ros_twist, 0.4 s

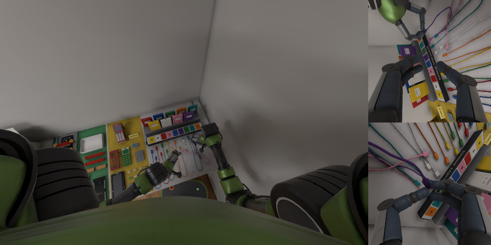R 408 -56 95, 17 51 -84, 28 80 54, 1, tips 0 -10 128, 12 11 132, -12 7 129. L 288 56 169, 72 -37 -58, -54 22 -81, 26, tips 0 22 146, 12 -21 147, -12 -21 147. Base. Head 3 62. Camera 96 4 953, 47 2 -88, 5 -100 0

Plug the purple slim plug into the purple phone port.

right_twist: {linear: {x: -0.057, y: 0.069, z: 0.038}, angular: {x: 0.43, y: 0.24, z: -0.48}}
right_gripper: {position: 0.000}
right_thumb: {thumb_x: 0.000, thumb_y: 0.000, thumb_z: 0.000}
right_index: {index_x: 0.000, index_y: 0.000, index_z: 0.000}
right_middle: {middle_x: 0.000, middle_y: 0.000, middle_z: 0.000}
left_twist: {linear: {x: -0.022, y: 0.010, z: 0.019}, angular: {x: 0.51, y: -0.42, z: -0.50}}
left_gripper: {position: 0.026}
left_thumb: {thumb_x: 0.000, thumb_y: 0.000, thumb_z: 0.000}
left_index: {index_x: 0.000, index_y: 0.000, index_z: 0.000}
left_middle: {middle_x: 0.000, middle_y: 0.000, middle_z: 0.000}
cmd_vel: {linear: {x: 0.000, y: 0.000}, angular: {z: 0.000}}
head: {pan: 0.00, tilt: 0.00}
